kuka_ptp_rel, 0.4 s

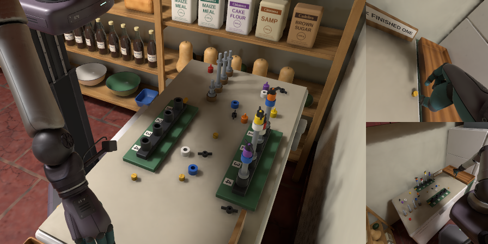R joints 60 80 22 64 9 5 -46, 549 -454 89, 2 -1 -100, 91 -42 2, 14, tips 15 26 124, 15 67 125, 6 43 75, -10 40 66, -22 39 60. Torso joints 932. Base. Camera 870 -681 739, -36 66 -66, 88 48 0

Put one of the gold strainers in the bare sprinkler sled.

PTP_REL {A1 -0.36, A2 2.40, A3 -0.13, A4 -2.04, A5 -0.11, A6 -0.64, A7 0.30}
GRIP(14.4)
